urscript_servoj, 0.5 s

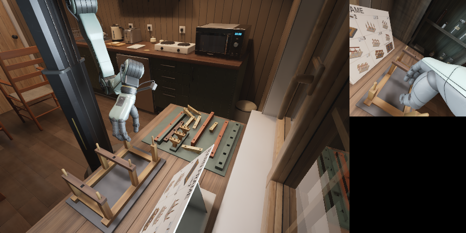R joints 48 11 114 -33 -103 59, 338 -434 142, 10 -4 -99, -48 -88 -1, 39, tips 19 27 149, 30 85 150, 8 85 150, -14 48 80. Torso joints 715. Base. Camera 533 -960 594, -1 82 -57, 100 1 -2
servoj([0.8383, 0.1854, 1.9922, -0.5740, -1.8040, 1.0231])
rq_move(170)
set_thumb([0.019, 0.027, 0.149])
set_index([0.030, 0.085, 0.150])
set_middle([0.008, 0.085, 0.150])
set_ring([-0.014, 0.048, 0.080])
set_torso([0.715])
set_base([0.000, 0.000, 0.0000])

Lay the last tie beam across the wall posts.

servoj([0.5817, 0.1344, 2.0534, -0.5767, -1.8813, 1.2268])
rq_move(169)
set_middle([0.008, 0.084, 0.150])
set_base([0.000, 0.000, 0.0002])
